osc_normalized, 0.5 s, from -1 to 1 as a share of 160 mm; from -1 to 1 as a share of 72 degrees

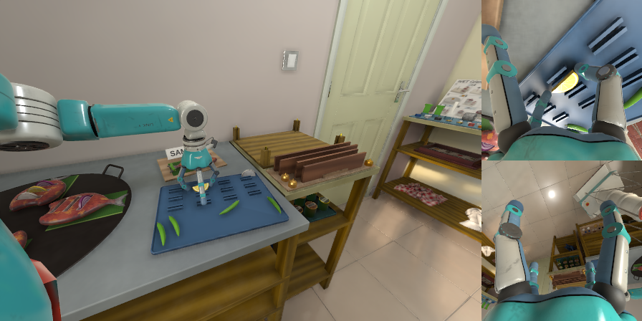R 301 -379 423, 0 0 -100, 0 100 0, 126, tips 0 -73 123, 72 0 123, 0 72 123, -72 0 123. L 411 446 17, 0 1 -100, 85 -53 0, 54, tips 0 33 123, 93 0 111, 0 -34 123, -96 0 108. Base. Head 40 27. Camera 146 59 333, 68 57 -45, 64 -77 0

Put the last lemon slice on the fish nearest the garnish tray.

[0.000, 0.000, 0.000, 0.000, 0.000, 0.000, -1.00, 0.000, 0.000, 0.000, 0.000, 0.000, 0.000, 0.000, 0.000, 0.000, 0.000, 0.000, 0.000, 0.007, -0.016, -0.003, 0.000, 0.000, 0.049, 0.48, 0.000, -0.043, -0.012, -0.017, 0.000, 0.022, 0.000, 0.063, -0.018, 0.024, 0.000, 0.018, 0.000, 0.000, 0.000, 0.000, 0.000]
